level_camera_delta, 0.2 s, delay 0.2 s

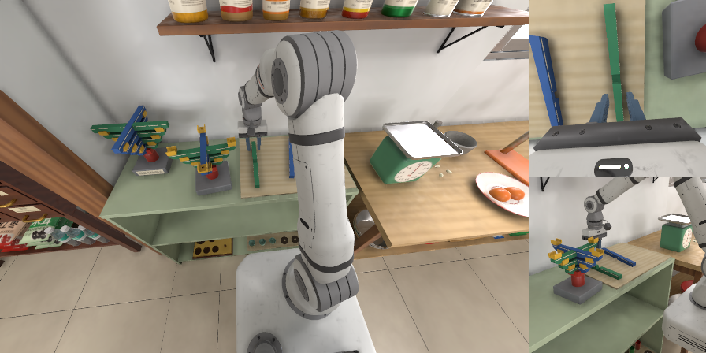R -47 517 572, 0 100 0, -100 0 -10, 32. Base. Camera 610, 0 78 62, 100 0 0

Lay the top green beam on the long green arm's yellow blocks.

R501531503501500500500 B500500500
